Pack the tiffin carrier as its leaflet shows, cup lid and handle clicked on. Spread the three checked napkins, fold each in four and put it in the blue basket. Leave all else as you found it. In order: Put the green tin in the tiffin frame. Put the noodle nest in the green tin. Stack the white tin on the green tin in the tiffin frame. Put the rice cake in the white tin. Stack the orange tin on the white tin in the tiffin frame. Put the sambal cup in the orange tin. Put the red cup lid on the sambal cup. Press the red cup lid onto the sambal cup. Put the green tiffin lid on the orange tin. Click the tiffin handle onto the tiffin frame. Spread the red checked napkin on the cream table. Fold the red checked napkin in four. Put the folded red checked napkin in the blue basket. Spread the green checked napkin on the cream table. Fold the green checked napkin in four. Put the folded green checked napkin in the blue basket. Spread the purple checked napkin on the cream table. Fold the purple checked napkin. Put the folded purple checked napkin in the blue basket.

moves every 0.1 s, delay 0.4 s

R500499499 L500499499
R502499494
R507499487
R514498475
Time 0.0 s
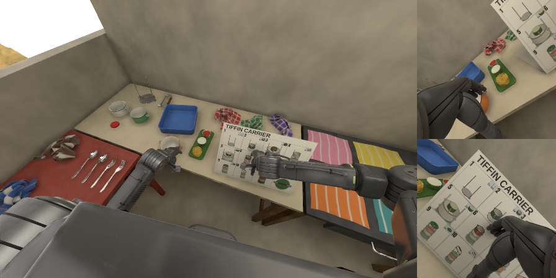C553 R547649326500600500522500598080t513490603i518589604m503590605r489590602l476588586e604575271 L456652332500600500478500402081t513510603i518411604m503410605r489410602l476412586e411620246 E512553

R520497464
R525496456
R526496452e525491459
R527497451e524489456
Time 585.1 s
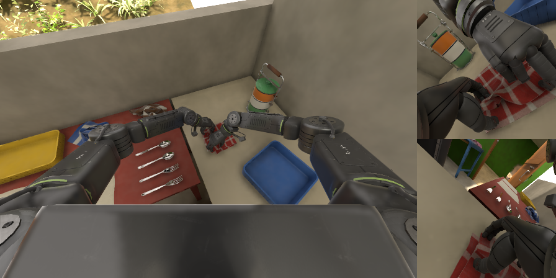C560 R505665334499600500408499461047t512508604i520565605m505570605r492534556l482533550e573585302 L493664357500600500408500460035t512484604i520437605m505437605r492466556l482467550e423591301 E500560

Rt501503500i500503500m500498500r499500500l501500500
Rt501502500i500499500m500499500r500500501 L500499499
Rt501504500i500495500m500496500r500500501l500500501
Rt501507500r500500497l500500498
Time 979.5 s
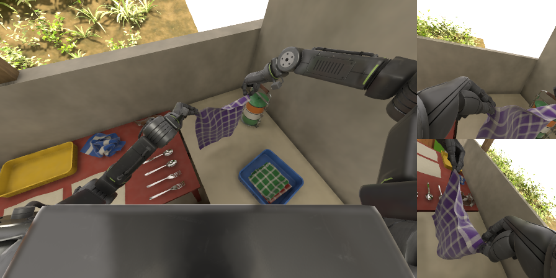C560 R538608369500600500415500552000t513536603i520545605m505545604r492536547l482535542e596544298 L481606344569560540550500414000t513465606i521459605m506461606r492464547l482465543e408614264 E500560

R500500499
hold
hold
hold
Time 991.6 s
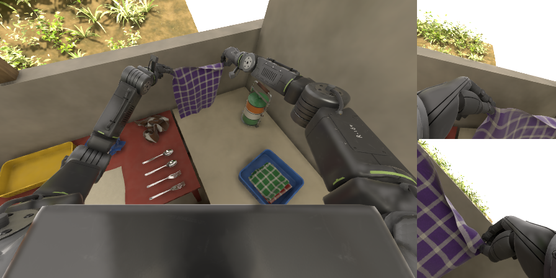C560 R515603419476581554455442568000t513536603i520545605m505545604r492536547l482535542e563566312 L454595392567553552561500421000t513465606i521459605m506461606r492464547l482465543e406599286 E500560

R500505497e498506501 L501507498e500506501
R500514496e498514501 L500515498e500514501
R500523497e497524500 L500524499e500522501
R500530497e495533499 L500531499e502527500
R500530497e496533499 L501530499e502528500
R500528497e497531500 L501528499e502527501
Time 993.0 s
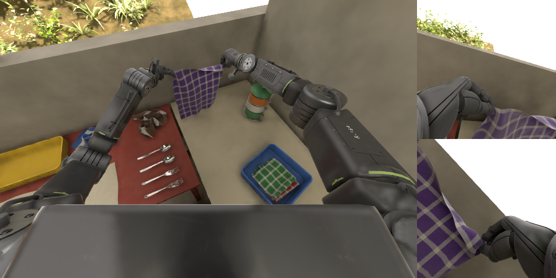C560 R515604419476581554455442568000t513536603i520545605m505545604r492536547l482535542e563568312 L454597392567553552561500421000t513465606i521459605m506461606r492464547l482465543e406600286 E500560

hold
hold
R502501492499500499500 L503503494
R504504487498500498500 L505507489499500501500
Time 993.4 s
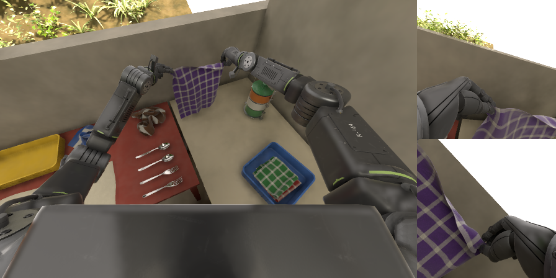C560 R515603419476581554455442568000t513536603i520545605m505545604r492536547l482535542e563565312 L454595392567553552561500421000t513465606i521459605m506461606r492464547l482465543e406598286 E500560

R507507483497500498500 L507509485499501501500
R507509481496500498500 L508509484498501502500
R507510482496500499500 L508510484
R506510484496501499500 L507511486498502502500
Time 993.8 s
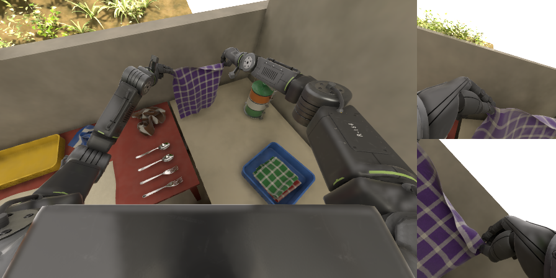C560 R515604418477582553454443568000t513536603i520545605m505545604r492536547l482535542e565563312 L454596390567554552561500421000t513465606i521459605m506461606r492464547l482465543e406599285 E500560

R506510486496501499500 L506511487
R506509487497500498500 L506511487499502502500
R506509486497500498500 L506511487499502501500
R506509486497500498500 L507511486499503502500
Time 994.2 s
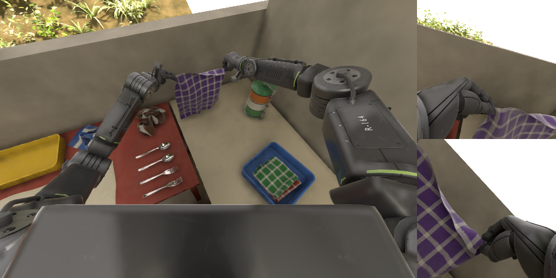C560 R517607413478584550454446570000t513536603i520545605m505545604r492536547l482535542e568555313 L457600386566556550560500420000t513465606i521459605m506461606r492464547l482465543e406601283 E500560

R506510485496500499500 L507512486498503502500
R506513485496500498500 L507513485498504503500
R506514484495500498500 L507515485498504503500
R506515484495500498500 L507516484498505504500
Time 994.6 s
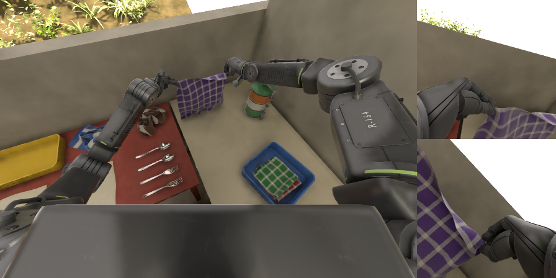C560 R520611409480586547453450572000t513536603i520545605m505545604r492536547l482535542e569550313 L459604382567558547558500418000t513465606i521459605m506461606r492464547l482465543e405603280 E500560

R506515484495500498500 L507515484498505504500e495500495
R507514484495500498500 L508515484497505504500e495500495
R507514484495500497500 L507515484497504504500e496500496
R507515484495500497500 L507516485497504504500
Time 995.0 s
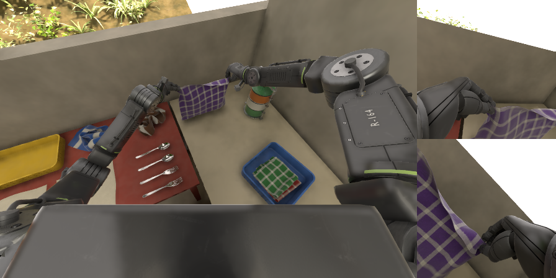C560 R522616405482589542452455575000t513536603i520545605m505545604r492536547l482535542e570548312 L461609377566561543554500416000t513464606i521459605m506461606r492464547l482465543e404604277 E500560

R506514485496500498500 L507515485498505504500
R505513486496500498500 L507514486498505504500
R505512486496500498500 L507514486498505504500
R505512486496500498500 L507513486498505504500
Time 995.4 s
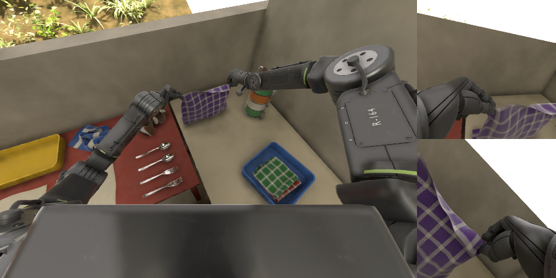C560 R524621400484592537451460577000t513536603i520545605m505545604r492536547l482535542e571547312 L463615372565566538550500413000t513464606i521459605m506461606r492464547l482465543e402605275 E500560

R505512486496500499500 L507513486498505504500
R506512487497500499500 L507513486499505504500
R506513486497500498500 L507514486499505504500
R506513486497500498500 L507513486498505504500
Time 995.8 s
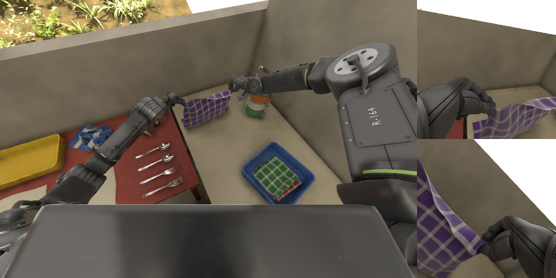C560 R526626395486593533450465579000t513536603i520545605m505545604r492536547l482535542e571546312 L465620367564569532545500411000t513464606i521459605m506461606r492464547l482465543e402605273 E500560

R505512486496500498500 L506513487498505504500
R505512487496500499500 L506513487498505504500
R505512487496500499500 L507514487498505504500
R506512487496500498500 L507513486498505504500
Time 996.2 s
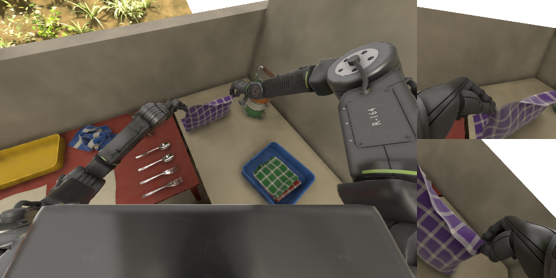C560 R528630391488595529450468580000t513536603i520545605m505545604r492536547l482535542e572545312 L468624363563573528540501408000t513464606i521459605m506461606r492464547l482465543e401606272 E500560

R506512486 L507513486498505504500
R505512487497500498500 L506513487499504503500
R504508490 L505509490499503502500
hold
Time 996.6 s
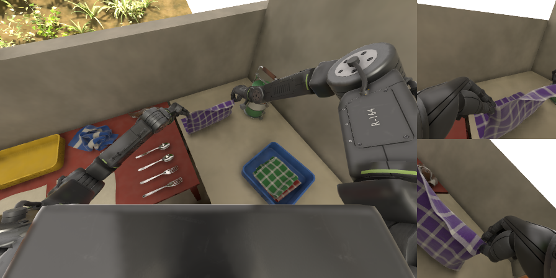C560 R530635387489596525449473582000t513536603i520545605m505545604r492536547l482535542e573546312 L470629359561576522535500406000t513464606i521459605m506461606r492464547l482465543e401606270 E500560

hold
hold
hold
hold
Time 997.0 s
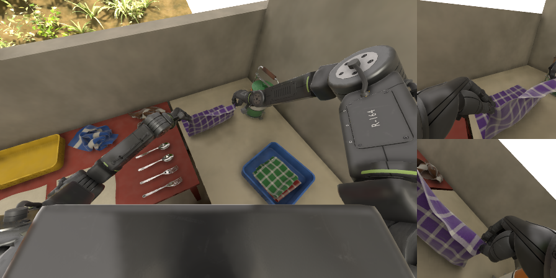C560 R531638384491597523449476582000t513536603i520545605m505545604r492536547l482535542e574547311 L471633355559578519531500405000t513464606i521459605m506461606r492464547l482465543e401607269 E500560

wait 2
Re506507498
Re510511497
R500500499 Le499497503
Re511513495 L500499499
hold
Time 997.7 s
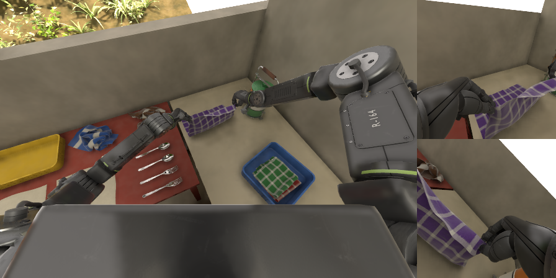C560 R531638384491597522449476582000t513536603i520545605m505545604r492536547l482535542e574547311 L471633355559578519531500405000t513464606i521459605m506461606r492464547l482465543e401607269 E500560

hold
hold
hold
hold
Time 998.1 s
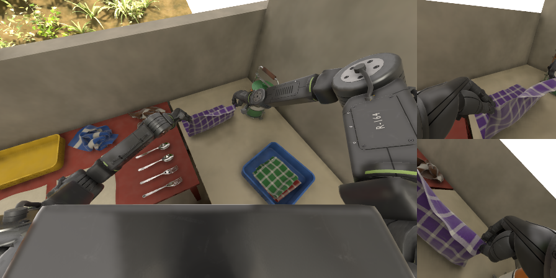C560 R531638384491597522449476583000t513536603i520545605m505545604r492536547l482535542e578551310 L471633355559578519531500405000t513464606i521459605m506461606r492464547l482465543e400606269 E500560

hold
R502503495499500500500 L502503495500502503500
R504507491 L504508491500505505500
R506510488498500500500 L506511487500506506500
R507511487498500499500 L507512486499507506500
R507511487497500499500 L507512485499507506500
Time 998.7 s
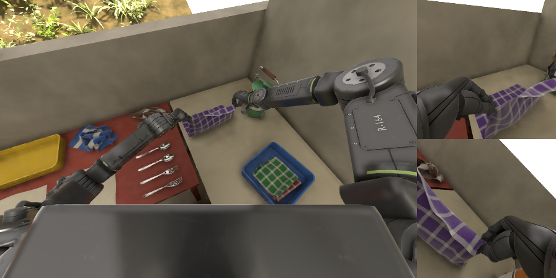C560 R531639384491597522449476582000t513536603i520545605m505545604r492536547l482535542e578551309 L471633355559578519531500405000t513464606i521459605m506461606r492464547l482465543e400606269 E500560

R506511487497500499500 L507513486499507506500
R506512487497500499500 L507513485499507506500
R506512487 L507513486499507506500
R507512488498500499500 L507512485499507506500
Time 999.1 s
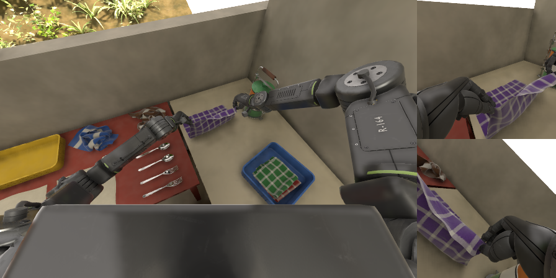C560 R533642380491598520449478583000t513536603i520545605m505545604r492536547l482535542e580552309 L473637351555582515524501403000t513464606i521459605m506461606r492464547l482465543e400607269 E500560

R507511488498500499500 L507512486499507506500
R507511488497500499500 L506512486499507506500
R506511487497499499500 L506513486499507506500
R506511487497499499500 L506513486499507506500
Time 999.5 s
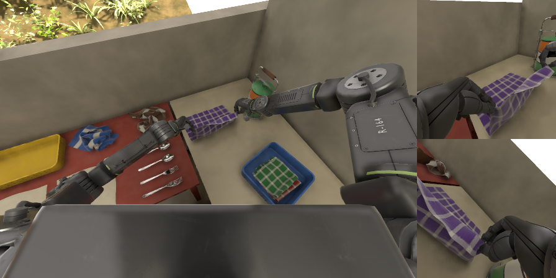C560 R535646376492598517448481584000t513536603i520545605m505545604r492536547l482535542e582554308 L475642347550586510516501401000t513464606i521459605m506461606r492464547l482465543e400607269 E500560

R506511487 L507513485499507506500
R507511487498500499500 L507512485499508507500
R507511487497500499500 L507512485500508508500
R508510487497500498500 L508512485500508508500
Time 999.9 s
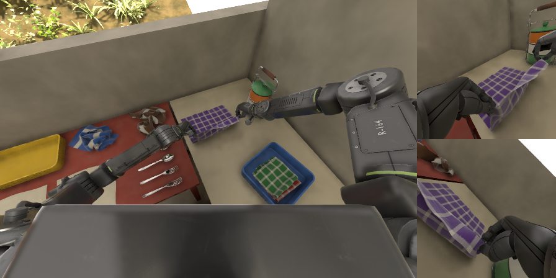C560 R537650373493599514448484584000t513536603i520545605m505545604r492536547l482535542e583555307 L477646342544589505509501400000t514464606i521459605m506461606r492464547l482465543e401607268 E500560

R507510487496500498500 L508512486501508508500
R507510487 L508512486501508509500
R507510487497500498500 L507512485501508509500
R507510487497500498500 L507512485500508509500
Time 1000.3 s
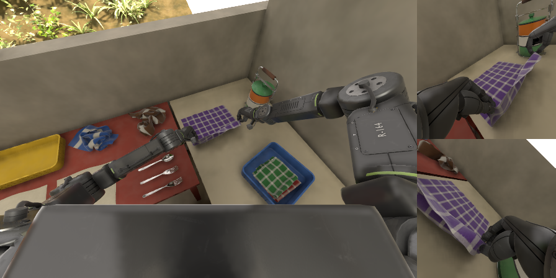C560 R540654369494599511447487584000t513536603i520545605m505545604r492536547l482535542e584557306 L479651338537593501500501400000t514465606i521459605m506461606r492464547l482465543e402608268 E500560

R507510487496500498500 L507512485500508508500
R507510486496500499500 L507512486500508508500e505502505
R507510487497500499500 L508512485501508508500e506503504
R507509487497500499500 L508511486502507509500e507504504
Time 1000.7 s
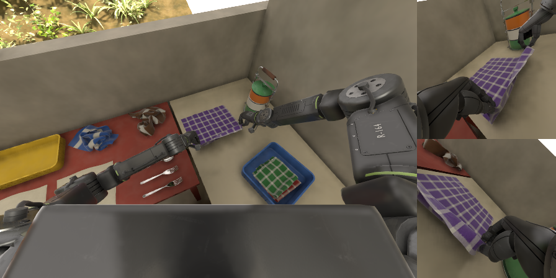C560 R542658364496600508447492584000t513536603i520545605m505545604r492536547l482535542e585557306 L482655333528596499491502400000t514465606i521459605m506461606r492464547l482465543e403609269 E500560

R507508488 L507511486502506509500e509504502
R507507488498500499500 L507510487502505510500
R507507489498500499500 L507510487502505510500
R506507489498500499500 L507510487502505510500
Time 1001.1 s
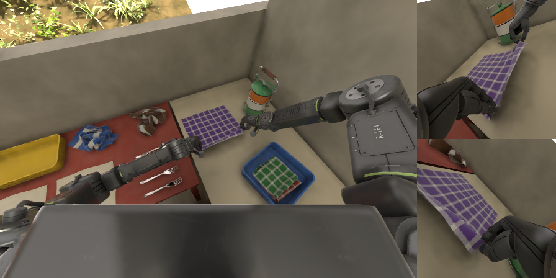C560 R545661360498600503447496585000t513536603i520545605m505545604r492536547l482535542e586558305 L484659328518598497481501402000t514465606i521459605m506461606r492464547l482465543e405610270 E500560

R506506489498500499500 L506509488502505509500
R504504492 L504506491
L502503495501502503500
R500500498
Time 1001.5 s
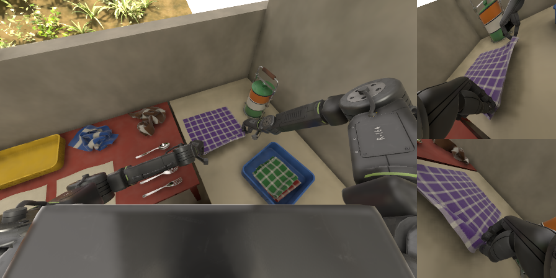C560 R547664357499600501447498585000t513536603i520545605m505545604r492536547l482535542e587559304 L486663324507600499475501403000t514465606i521459605m506461606r492464547l482465543e409612270 E500560

hold
hold
hold
hold
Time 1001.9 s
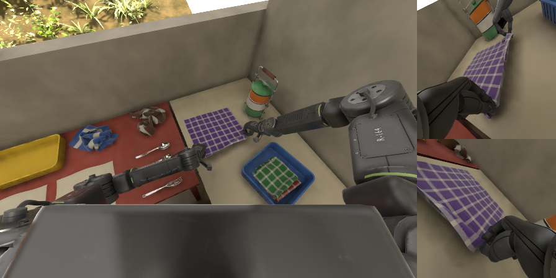C560 R548666354499600500447500585000t513536603i520545605m505545604r492536547l482535542e587559304 L487665322500600500472500404000t514465606i521459605m506461606r492464547l482465543e410613270 E500560

L499499500
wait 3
R500502499 L499501498
R500504499501500500500 L500502498
R500507499 L500503497500499500500
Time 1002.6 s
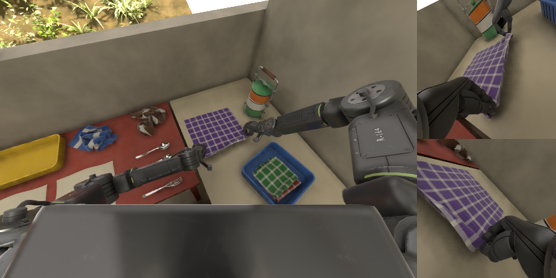C560 R548666354499600500447500585000t513536603i520545605m505545604r492536547l482535542e587559304 L487665322500600500471500404000t514465606i521459605m506461606r492464547l482465543e410613270 E500560

R500507499502501500500 L500503498
R500508498 L500503498
R500507498 L500503498
R500505499501500500500
hold
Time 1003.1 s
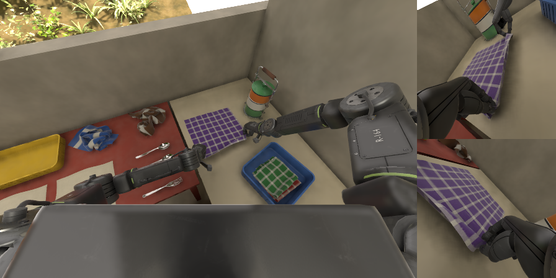C560 R548667354499600500447500585000t513536603i520545605m505545604r492536547l482535542e588562304 L487666322500600500472500404000t514465606i521459605m506461606r492464547l482465543e411613269 E500560

hold
hold
hold
R499500499
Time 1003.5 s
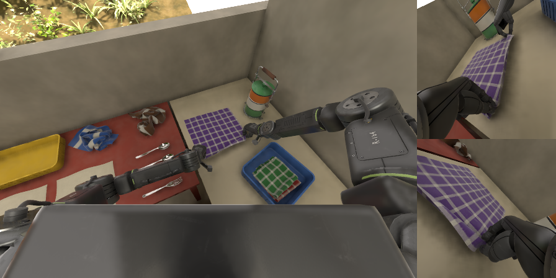C560 R549670354499600502448498585000t513536603i520545605m505545604r492536547l482535542e588564303 L487667321500600500472500404000t514465606i521459605m506461606r492464547l482465543e411613269 E500560

hold
hold
R500500499
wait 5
R501500497t501510496i498493497m500495498r500500501l500500501 L499500497t501476490i496509496m498509494
R502500495t500503499i499498499m500499500r500499503l500500502 L499500495t500484494i497506497m499505496r500500502l501501503
R502500495t500492501i500507500m500507501r500498507l501498506 L498500494t499499498i499497500m499495499r500502507l501502506
R502500495t499492502i500505500m500505502r500499505l500499504 L498499494t499499499i500499500m500497499r500501505l500501504
R502500496t499486502i500510500m501511502 L498499495t499505499i500495500m499492500
R502500496t500494501i500506500m501506501r500500502l500500501 L499499495t499502499i499499499m499496500r500500502l500500501
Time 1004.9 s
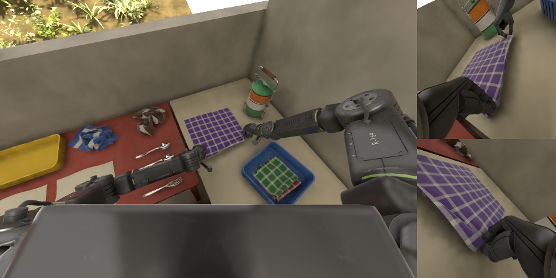C560 R549670354499600502448498585000t513536603i520545605m505545604r492536547l482535543e588564303 L487667321500600500472500404000t513465606i520458605m506461606r492464547l482465543e411613269 E500560

R502500496t500492500i500511500m501511500l500500501 L499500495t499508498i499493499m499490500
R501499496t500498500i500505500m500505500 L499500495t499503500i500498500m500497500l500500501
R501499496t500494500i500510500m500508500r500500501l500500501 L498500496t500507500i500493500m501494500r500500501l500500501
R501499496t500494500i500508500m500503500l500500501 L498499496t500510500i500490500m501491500r500500501l500500501
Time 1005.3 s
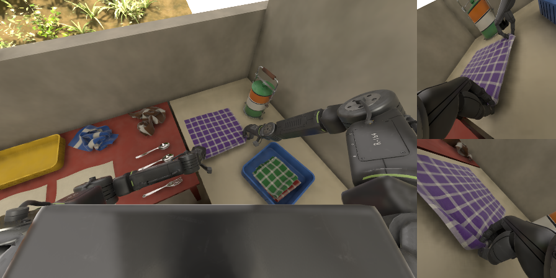C560 R550670353499600502448498585014t512526605i520553605m505553605r492534553l482534547e589564302 L486667319500600500472500404000t513467605i520454606m505455605r492465553l482466547e410613268 E500560

Rt500495500 Lt500512500i500488500m500489500
Ri500501500l501499501
Ri500497500m500499500 Ll501500501
Ri500496500 Li500499500
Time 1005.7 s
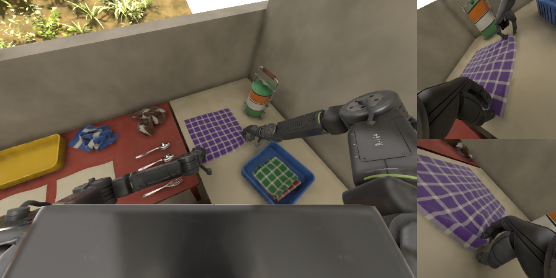C560 R550670352499600502448498585028t512521605i520562605m506562605r492534555l482533549e590564302 L486667318500600500472500404012t512473604i520449605m505448605r492466555l482467549e409613267 E500560

Ri500496500
Ri500497500
Ri500497500
hold
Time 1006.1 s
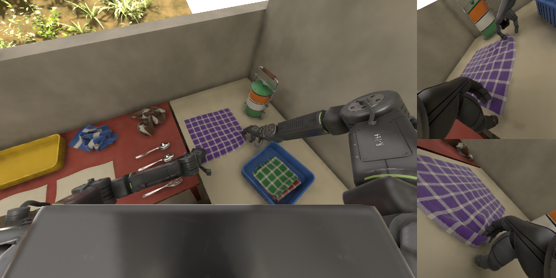C560 R550670351499600502448498585033t512517604i520565605m506562605r492534555l482532550e590564302 L486667318500600500472500404032t512483604i520438605m505438605r492466555l482467550e409613267 E500560

hold
hold
Ri500501500
hold
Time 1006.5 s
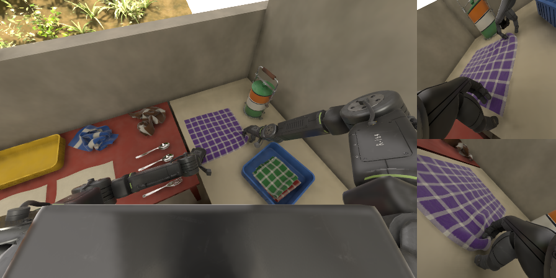C560 R550670351499600502448498585031t512517604i520561605m506561605r492534555l482532550e590564302 L486667318500600500472500404033t512483604i520438605m505438605r492466555l482467550e409613267 E500560

R500495499500499500500t500496500i500505500m500504500 L500496499t500504500i500496500m500496500
R500489499499498500500 L499491498
R500482498499497500500 L498485497500500501500
R500479498499497499500 L498482496
R499478498499495499500t500496500i500504500m500504500 L499482497t501503500i500497500m500497500
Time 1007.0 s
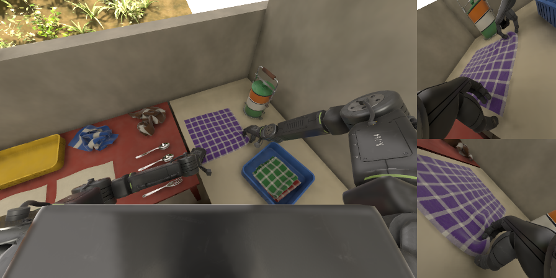C560 R550670351499600502447498585033t512516605i520562605m506562605r492534555l482532550e590564301 L486667318500600500472500404034t512484604i520438605m505437605r492466555l482467550e409613267 E500560

R500479498499491499500 L500483498500502500500i500497500e496495508
R500479498499487500500 L500484500
R500480497500485500500i500501500 L501485500499503500500
R500480497500484500500 L501484501499503500500
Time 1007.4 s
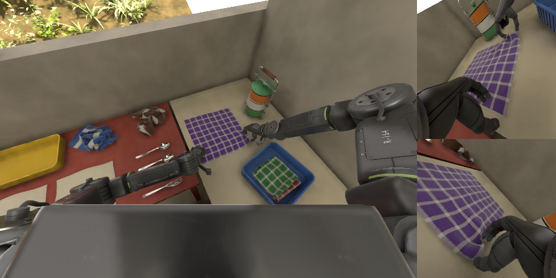C560 R551664351500600501444499583040t512513605i520566605m506566605r492534555l482532550e591558302 L486662317499600500472500404041t512488604i520434605m505434605r492466555l482467550e408613267 E500560

R500480497500484500500 L501484501500503500500
R499482498500484500500e514503488 L501485501500503500500
R499485498500485500500e515509486 L501488500
R500488498500486500500 L501489500500502500500
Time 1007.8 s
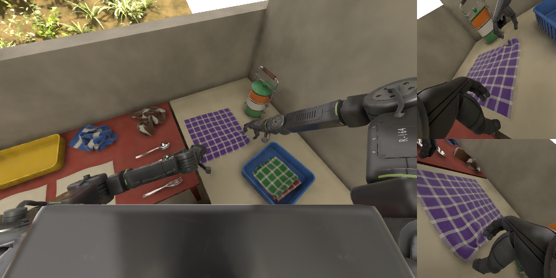C560 R551657350500600500432500573046t512510604i520569605m506569605r492534555l482532550e595554299 L486656317499600500469500405045t513490604i520432605m505432605r492466555l482467550e407611270 E500560

R500489498500486500500 L501490500
R499490498500486500500 L501490501500502500500
R498490498500486500500 L500491501
R497490499500486500500 L500491501500502500500
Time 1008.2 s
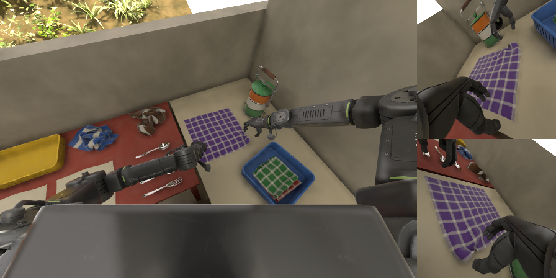C560 R550652350500600500420500560046t512510604i520569605m506569605r492534555l482532550e600555295 L486652318499600500467500406045t513490604i520432605m505432605r492466555l482467550e407610271 E500560

R498490499500486500500 L500490500
R498492498500488500500 L500492500
hold
R499497499 L500498499
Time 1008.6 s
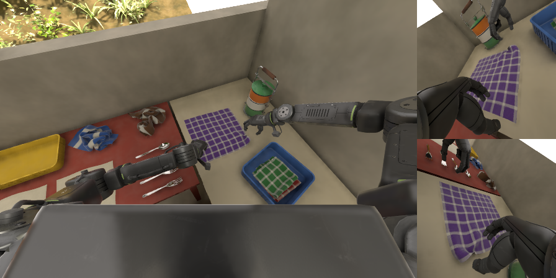C560 R550649350500600500411500546046t512510604i520569605m506569605r492534555l482532550e602558292 L487649318499600500465499406045t513490604i520432605m505432605r492466555l482467550e406609273 E500560

hold
hold
R499499499
hold
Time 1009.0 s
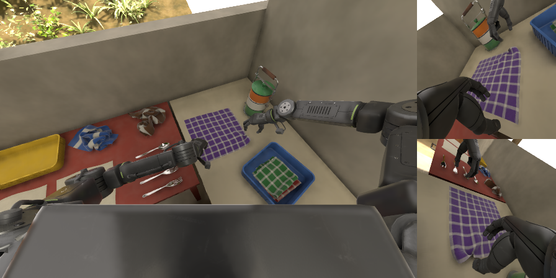C560 R550647349500600500407500536046t512510604i520569605m506569605r492534555l482532550e602559292 L487647318499600500464499407045t513490604i520432605m505432605r492466555l482467550e406609273 E500560

hold
R500503499500502500500t501496500i500504500m500504500
R500507498499505499500
R501513498499508499500
R502517497499511498500
R503520497499513497500
R503521497499513497500
